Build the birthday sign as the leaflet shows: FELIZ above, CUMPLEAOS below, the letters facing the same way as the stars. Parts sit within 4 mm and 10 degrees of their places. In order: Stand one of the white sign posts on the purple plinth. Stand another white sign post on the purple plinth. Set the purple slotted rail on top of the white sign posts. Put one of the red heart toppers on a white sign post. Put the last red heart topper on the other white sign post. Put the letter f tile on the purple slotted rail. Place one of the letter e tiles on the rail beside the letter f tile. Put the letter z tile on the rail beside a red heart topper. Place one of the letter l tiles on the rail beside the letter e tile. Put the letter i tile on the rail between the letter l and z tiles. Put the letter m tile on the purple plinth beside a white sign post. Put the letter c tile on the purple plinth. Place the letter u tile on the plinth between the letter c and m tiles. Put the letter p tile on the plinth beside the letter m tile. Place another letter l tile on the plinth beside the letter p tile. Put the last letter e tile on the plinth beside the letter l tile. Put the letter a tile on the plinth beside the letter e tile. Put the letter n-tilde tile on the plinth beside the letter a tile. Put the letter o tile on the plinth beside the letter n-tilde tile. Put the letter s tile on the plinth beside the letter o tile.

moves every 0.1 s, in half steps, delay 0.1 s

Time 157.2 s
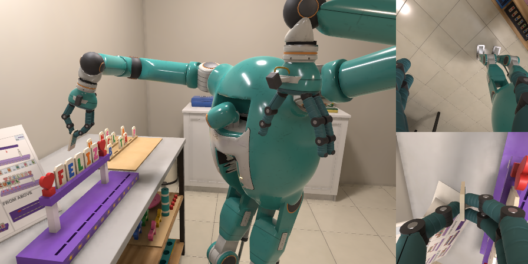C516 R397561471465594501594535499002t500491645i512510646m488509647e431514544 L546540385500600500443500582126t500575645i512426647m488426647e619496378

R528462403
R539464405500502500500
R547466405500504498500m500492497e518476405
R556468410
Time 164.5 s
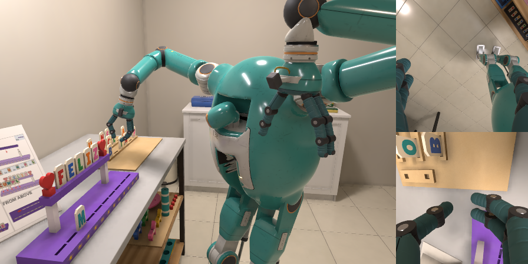C516 R414585538473596503596527489022t500480646i512519646m488519647e461501600 L546540385500600500443500582126t500575645i512426647m488426647e619496378

R451500593500502498500
R450498591
R452500591
R451500593502500498500
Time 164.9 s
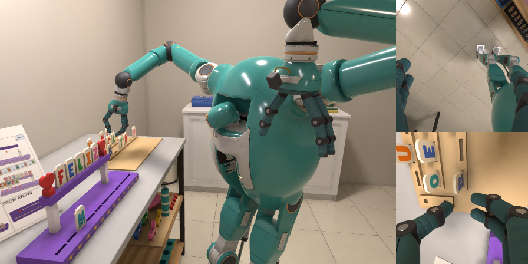C516 R403585558474597502596526488022t500480646i512519646m488519647e468497603 L546540385500600500443500582126t500575645i512426647m488426647e619496378

R453500593
R450502591
R452510589500500500500
R456528580
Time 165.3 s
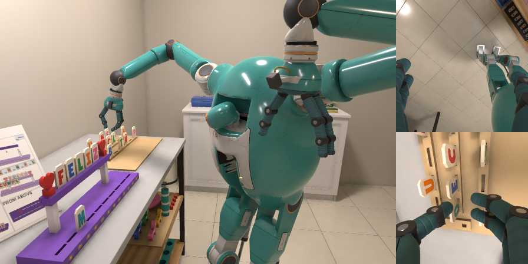C516 R392585578475597503596525488022t500480646i512519646m488519647e468497603 L546540385500600500443500582126t500575645i512426647m488426647e619496378

R464544566500500498500
R477554541
R491552516
R499546504
